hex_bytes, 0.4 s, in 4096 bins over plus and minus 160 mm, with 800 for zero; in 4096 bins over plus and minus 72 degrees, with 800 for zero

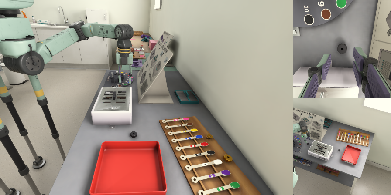R -106 328 763, 0 100 0, 99 0 10, 40. Base. Camera 415, 3 50 87, 100 -5 0

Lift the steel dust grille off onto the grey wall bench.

7F57FE798800800800A9C800800800
